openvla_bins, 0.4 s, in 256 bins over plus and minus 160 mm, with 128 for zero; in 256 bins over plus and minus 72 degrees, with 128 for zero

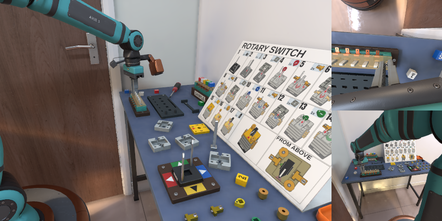R -145 -90 914, 1 91 41, -58 -33 74, 7. Camera 1119, 0 -91 -40

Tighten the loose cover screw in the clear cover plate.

128 128 129 129 202 161 0
